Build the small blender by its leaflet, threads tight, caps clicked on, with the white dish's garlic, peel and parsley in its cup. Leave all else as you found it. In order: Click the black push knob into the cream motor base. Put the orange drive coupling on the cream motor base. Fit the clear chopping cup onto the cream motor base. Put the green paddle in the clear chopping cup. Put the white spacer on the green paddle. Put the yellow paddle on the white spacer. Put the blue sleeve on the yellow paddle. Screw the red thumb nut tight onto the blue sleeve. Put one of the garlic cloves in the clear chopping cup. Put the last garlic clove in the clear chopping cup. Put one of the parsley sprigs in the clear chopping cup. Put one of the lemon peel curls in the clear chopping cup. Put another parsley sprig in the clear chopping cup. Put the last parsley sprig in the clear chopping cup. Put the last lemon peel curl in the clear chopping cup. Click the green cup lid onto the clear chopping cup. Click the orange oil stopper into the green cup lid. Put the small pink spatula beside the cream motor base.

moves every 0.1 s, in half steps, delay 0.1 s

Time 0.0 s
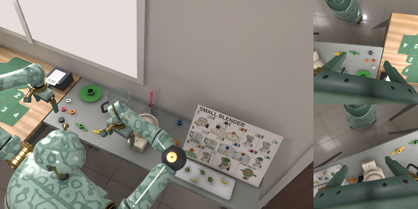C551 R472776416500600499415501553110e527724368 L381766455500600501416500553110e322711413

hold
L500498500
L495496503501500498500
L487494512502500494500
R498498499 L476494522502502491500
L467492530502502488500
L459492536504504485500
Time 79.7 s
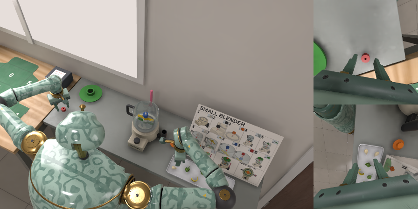C551 R540802406500600500503500600045e574750342 L377826496500600500413500450048e326759446

L498510499500500500460
L500502500501500498463
L500500500
L500498500500500500500
L501490498
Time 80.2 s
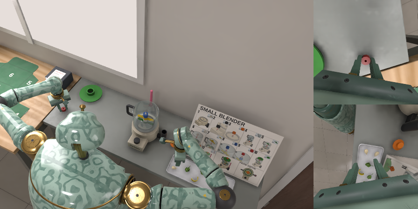C551 R540802406500600500503500600045e574750342 L377829496500600500413500450024e327759446

L504476498
L519462493500502500500
L539450486
L561438478500502500500
L577428474500504500500
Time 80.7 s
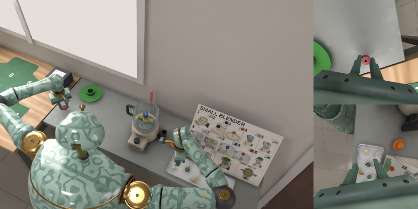C551 R540802406500600500503500600045e574750342 L381822495500600500413500451024e327758447

L587424472e544460540
L591424470499504502500
L595428468
L597432467500504500500
L598436468
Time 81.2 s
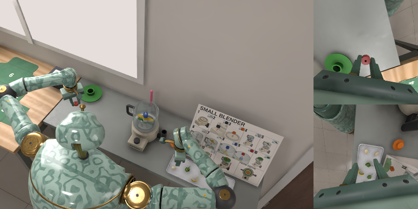C551 R540802406500600500503500600045e574750342 L404803489500600500412500453024e339748457

L601438468498502499500
L604442467498504499500
L605446469
L608450469500504500500
L609454467500504500500
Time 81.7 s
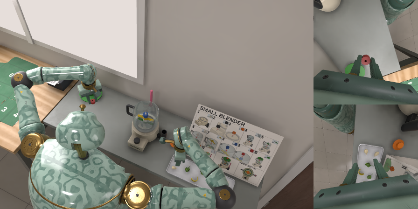C551 R540802406500600500503500600045e574750342 L431787481500600500410500456024e360734466

L611458468
L612462467500504497500
L614468468500506497500
L615472469501506498500
L617478471501506498500
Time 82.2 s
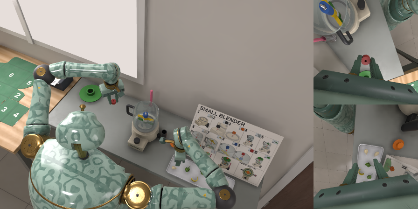C551 R540802406500600500503500600045e574750342 L461777473500600500409500459024e389724466

L617484471501506498500
L608492471
L597496475500506497500
L578496482500506497500
L561498487501506498500
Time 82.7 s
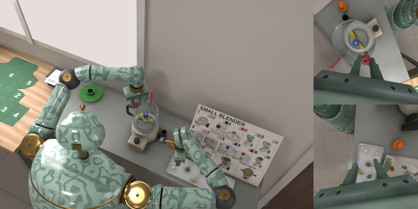C551 R540802406500600500503500600045e574750342 L490773466500600500407499464024e418723458

L542498491
L525498495501504498500
L510498498
hold
L500500500
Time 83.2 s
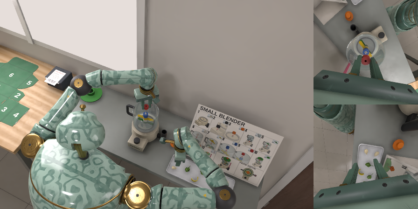C551 R540802406500600500503500600045e574750342 L500773464500600500406500467024e428725453

hold
hold
hold
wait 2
L498510499
L496524499
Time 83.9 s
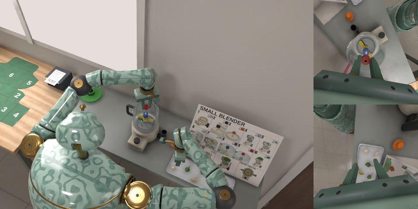C551 R540802406500600500503500600045e574750342 L500773464500600500406500467024e428725453

L496538499
L496542499
L497536500
L498526499
L500516500
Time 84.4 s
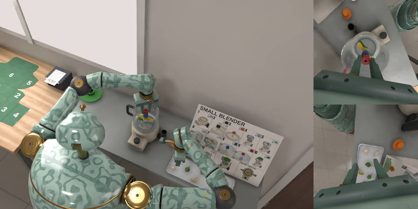C551 R540802406500600500503500600045e574750342 L499783464500600500406500467024e427729456

L500514497
L500516497
hold
hold
L498504499
L498494499
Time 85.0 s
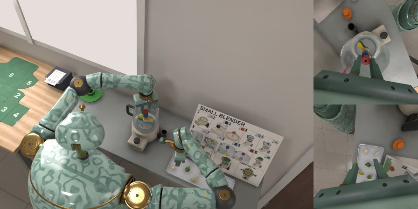C551 R540802406500600500503500600045e574750342 L499783464501600501406501467024e427729457

L500484497
L500472497
L500462497
L500458500
L500466500
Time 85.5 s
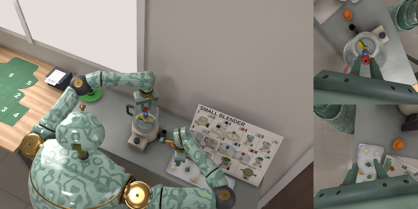C551 R540802406500600500503500600045e574750342 L499777464500600500406500467024e427727455

L498476499
L498488499
hold
L500498500
hold
hold
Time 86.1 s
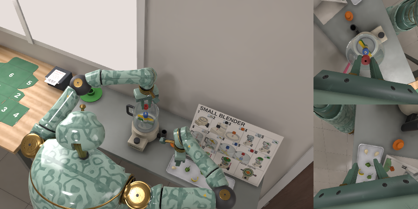C551 R540802406500600500503500600045e574750342 L500773464500600500406500467024e428725453

hold
hold
hold
L497500500
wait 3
L498512499
L498526499
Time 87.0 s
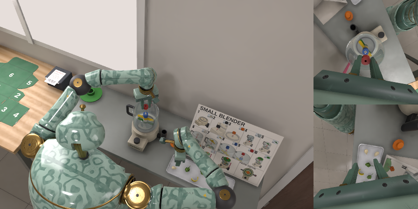C551 R540802406500600500503500600045e574750342 L499773464500600500406500467024e427725454

L498540499500500497500
L500544500
L498536499
L498526499
L498518499
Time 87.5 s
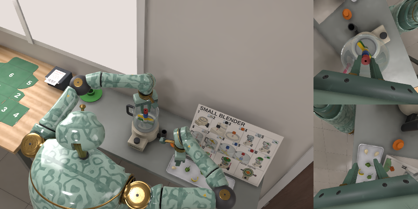C551 R540802406500600500503500600045e574750342 L499783464502600500406501467024e426729457

L500516500
L500518500
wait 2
L500506500
L500494500
L500484500
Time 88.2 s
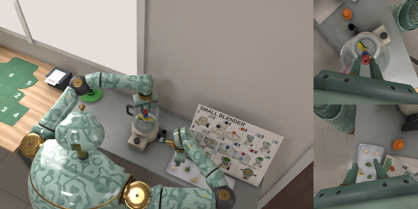C551 R540802406500600500503500600045e574750342 L499783464502600500406502467024e426729457

L498474499
L497464497
L498460499
L500464500
L501474498
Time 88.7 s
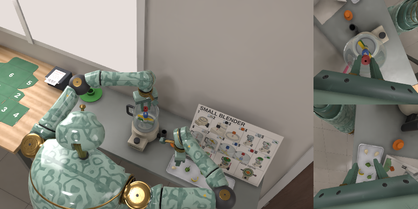C551 R540802406500600500503500600045e574750342 L499776464502600500406502467024e426726455

hold
L498496499
hold
hold
hold
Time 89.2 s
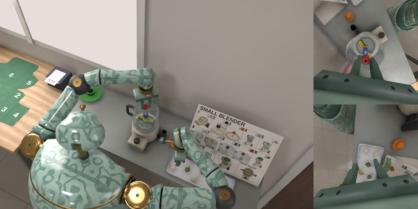C551 R540802406500600500503500600045e574750342 L499773464502600500406501467024e427725454

L500512500
L500526500
L500538500
L501542498
L501536498
L500526500
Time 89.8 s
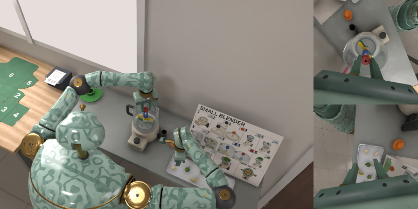C551 R540802406500600500503500600045e574750342 L500780464501600500406501467024e426728456

L498516499
L497514500
hold
hold
hold
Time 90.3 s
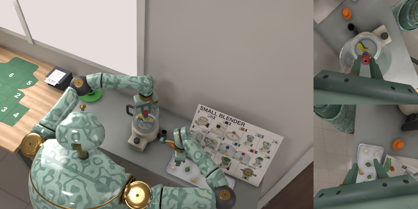C551 R540802406500600500503500600045e574750342 L500785464501600500406501467024e426730457

hold
L497498500500522500500
L497498500500548500500
L497498500500578500500
L497498500501600498500
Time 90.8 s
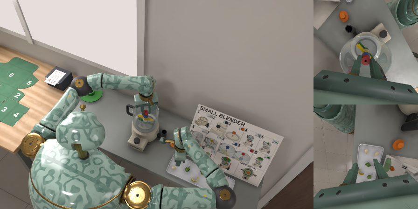C551 R540802406500600500503500600045e574750342 L500785464501600500402501482024e426732458

L497498500501612498500
L497496500503616500500
L499496502503616500500e506544508
L499496502501616498500
L499496502501616498500
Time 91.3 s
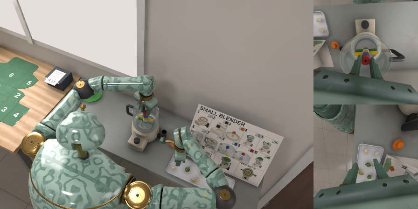C551 R540802406500600500503500600045e574750342 L499785464500600499430501571024e428741461

L499496502503614500500
L499496502503614500500
L499494502503616497500
L500494503503616497500
L502494501504616498500e510518495
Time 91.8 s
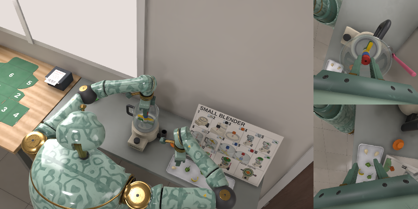C551 R540802406500600500503500600045e574750342 L499786464499600498535502594024e431752461

L502494501504614498500e503502497
L502494501504616498500e501502498
L500494500503616497500e499500502
L500494500503616497500e497498503
L500494500503616497500e495496503
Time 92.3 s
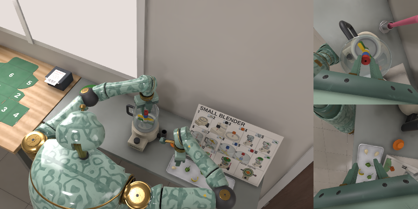C551 R540802406500600500503500600045e574750342 L499786464498600499596502527024e432753460

L500494500503616497500e497498503
L500494500501616498500e500504500
L500494500501614498500e499502502
L500494500501616498500e496498502
L498494499501616498500e495496503
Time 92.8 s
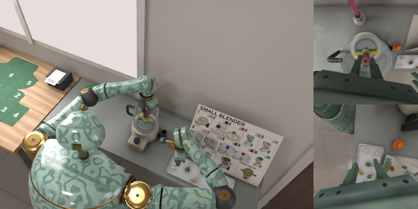C551 R540802406500600500503500600045e574750342 L500786464499600500565501424024e431753460

L498494499501616498500e496498502
L498494499501612498500e499502502
L498494499501590498500e499502502
L497494500501564498500
R498498499 L497494500501536498500
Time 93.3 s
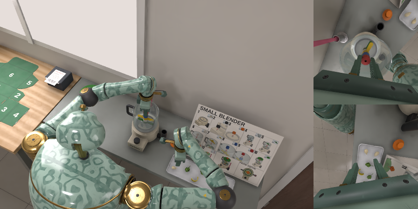C551 R540802406500600500503500600045e574750342 L500786464500600500479500402024e431754461

hold
hold
hold
L498498499500500500500
hold
hold
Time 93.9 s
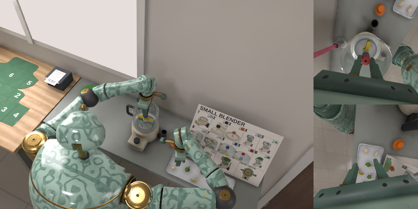C551 R540802406500600500503500600045e574750342 L500786464500600499468499405024e432755460

hold
L498498499500500500500
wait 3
L498498499500498500511
hold
L498500499500500500500
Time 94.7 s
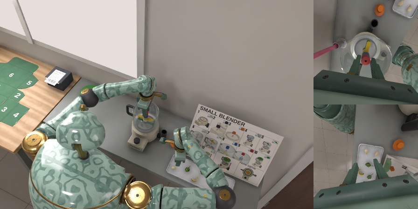C551 R540802406500600500503500600045e574750342 L500786464500600499468499405035e432755460

hold
L500500500501494498500
L500496500504474498500
L498496499503448500500
L498496499500418500500
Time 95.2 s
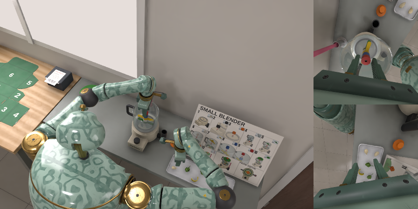C551 R540802406500600500503500600045e574750342 L500786464500600501480501402035e431753461

L498498499498396499500
L499498502498384499500
L498500499498384499500
L498500499497384500500
L498500499497384500500
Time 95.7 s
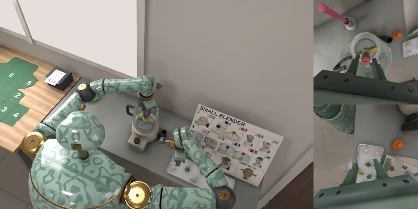C551 R540802406500600500503500600045e574750342 L500786464500600501568500427035e428744461

L498498499498382499500
L498500499500382500500
L498500499500382500500
L498500499498382499500
L498498499498384499500
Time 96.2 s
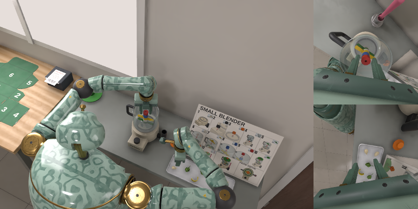C551 R540802406500600500503500600045e574750342 L500786464500600501597500523035e427735459

L498498499497384500500
L498498499499384502500
L500500500500382500500e501486493
L500500500500382500500e498498499
L498500499498384499500e500502503
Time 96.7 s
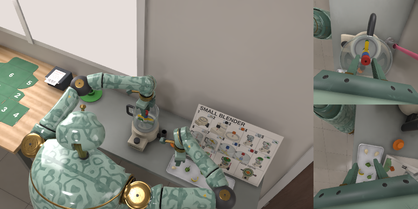C551 R540802406500600500503500600045e574750342 L500785464500600500538500592035e427729456

L498498499500384500500e500500500
L498498499500382500500e500500500
L500500500499382502500e501502498
L500498500498384499500e500498500
L500498497500384500500e500502500
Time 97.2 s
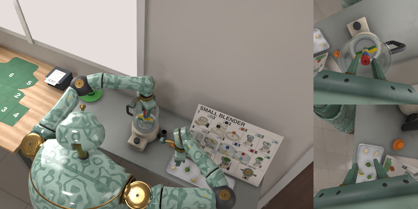C551 R540802406500600500503500600045e574750342 L500786464500600500431500572035e427729456

L498498499500388500500e501498498
L498500499500410500500e500500500
L498498499498436499465
L498498499498466499500
hold
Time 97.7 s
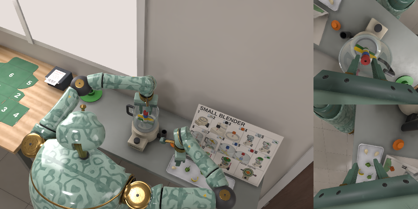C551 R540802406500600500503500600045e574750342 L500786464500600500400500505026e427729456

hold
L497498500500506500500
L497498500500526500500
L498498499500550500500
L498498499500582500500
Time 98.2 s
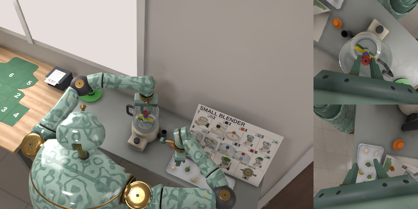C551 R540802406500600500503500600045e574750342 L500786464500600500400500506025e427729456

L498498499501606498500
L498498499501618498500
L498498499501618498500
L498496499501618498500
L500496500501620498500
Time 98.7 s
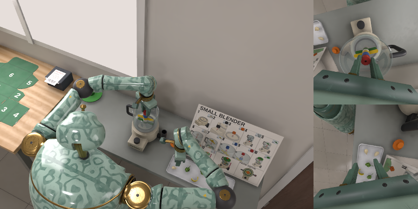C551 R540802406500600500503500600045e574750342 L500786464500600500452500588025e428739460

L500496500501620498500
L500496500501618498500
L500496500503618497500
L500494500503618497500
L500494500503618497500e511544499
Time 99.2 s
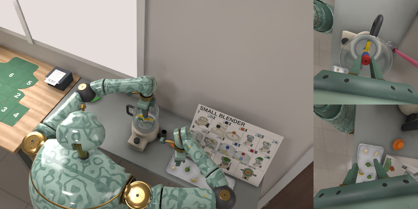C551 R540802406500600500503500600045e574750342 L500786464500600499553501584025e429749461

L500494500503618497500
L500494500503618497500e503514500
L500494500503618497500e499500502
L499494502503618497500e499500502
L499494502503620497500e499502502
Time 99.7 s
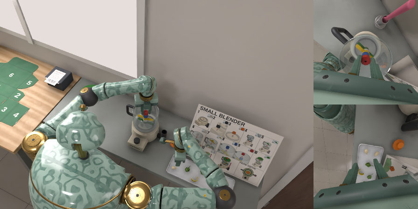C551 R540802406500600500503500600045e574750342 L500786464499600499600501505025e431753461

L499494502503620497500e499500502
L500494500503618497500e496496502
L500494500503618497500e495494503
L499494502503618497500e497500503
L499494502501618498500e499500502
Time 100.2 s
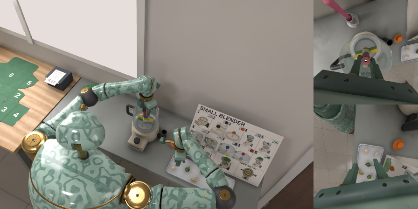C551 R540802406500600500503500600045e574750342 L500786464500600500544500410025e431754461

L499494502501618498500e500500500
L499494502501618498500
L499494502501614498500
L499494502501592498500
L499494502501564498500
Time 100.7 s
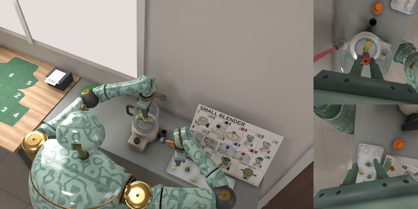C551 R540802406500600500503500600045e574750342 L500786464499600499453499412025e432757460

L499494502501534498500
hold
hold
L498498499500500500500
hold
hold
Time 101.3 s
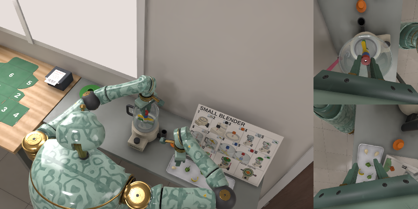C551 R540802406500600500503500600045e574750342 L500787464499600499428499431025e433759459

hold
hold
L498498499500500500500
hold
hold
hold
L498498499500500500510
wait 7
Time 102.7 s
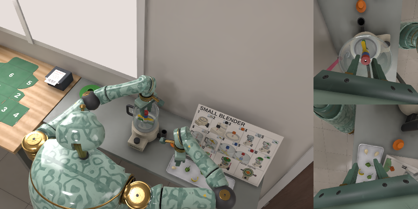C551 R540802406500600500503500600045e574750342 L499786464499600499428499431035e433759459

L500500500501492498500
L499496502501470498500
L499494502501442498500
L500494500500412500500
L498498499498390499500
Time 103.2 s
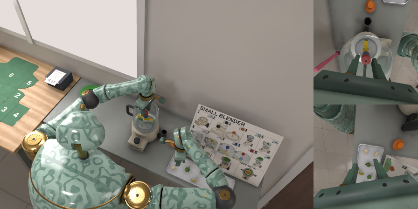C551 R540802406500600500503500600045e574750342 L500786464500600500451500413035e432757460

L498500499498380499500
L498500499498376499500
L498498499497376500500
L498498499497378500500
L498498499500378500500
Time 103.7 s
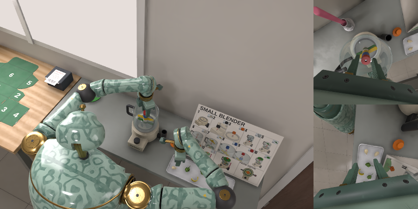C551 R540802406500600500503500600045e574750342 L500786464500600500554500416035e429747461

L498500499500376500500
L498500499498376499500
L498500499498378499500
L498498499499378502500
L500498497499376502500
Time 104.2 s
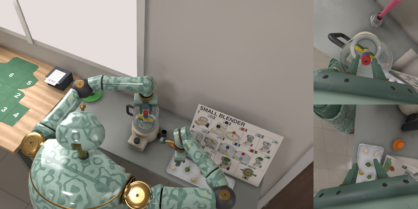C551 R540802406500600500503500600045e574750342 L499786464500600500598500521035e427735459

L500498500500376500500
L498500499498378499500
L498500499498378499500e501484493
L498498499499378502500e500498497
L500498500499376502500e500498497
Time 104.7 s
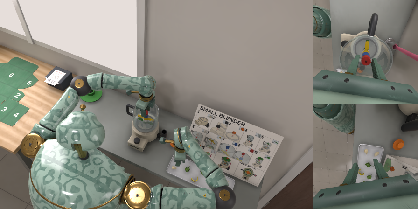C551 R540802406500600500503500600045e574750342 L499786464500600500536500593035e427729457

L500498500500384500500e498498499
L498500499500408500500
L498500499500436500465e499502502
L500498500500468500500
hold
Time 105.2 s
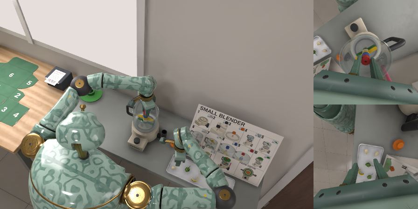C551 R540802406500600500503500600045e574750342 L500786464500600500456500590025e427729456

hold
L498500499500506500500
L498498499500526500500
L498498499500552500500
L498498499500582500500
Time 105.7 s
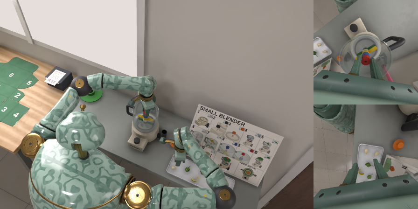C551 R540802406500600500503500600045e574750342 L500786464500600500466500594025e427730457

L498498499500604500500
L500498500501614498500
L500498500501616498500
L500498500501614498500
L500496500501614498500
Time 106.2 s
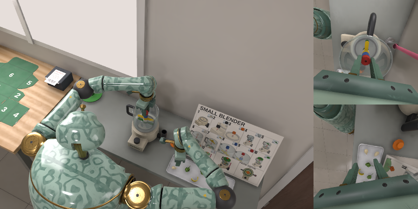C551 R540802406500600500503500600045e574750342 L500786464500600500556500583025e428739460

L498496499501614498500
L498496499501616498500
L498496499501614498500
L498496499501614498500
L498496499503614497500
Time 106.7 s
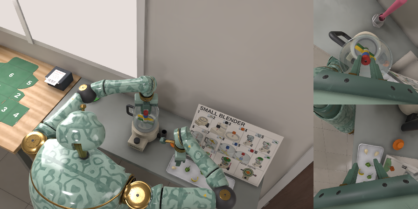C551 R540802406500600500503500600045e574750342 L500786464499600500600501495025e429748461

L498494499503616497500
L498496499501616498500e503514500
L498496499500616500500e501502498
L497494500500614500500e500500500
L497494500501614498500e499500502
